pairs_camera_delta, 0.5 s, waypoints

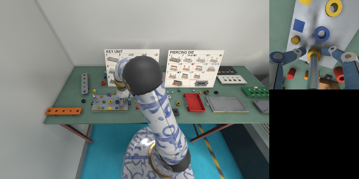R -79 83 752, -1 62 78, 17 -77 62, 37, tips 0 -28 147, 23 13 146, -22 12 146. Base. Camera 687, 0 -61 -79

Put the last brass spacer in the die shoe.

position x=+0 y=-10 z=-13 rotation rx=+0.7 ry=+0.5 rz=-0.4 grip=+6 thumb thumb_x=+0 thumb_y=-2 thumb_z=+0 index index_x=+3 index_y=+2 index_z=+0 middle middle_x=-4 middle_y=+3 middle_z=+0 | base forward=+0 left=+0 turn_left=+0.0
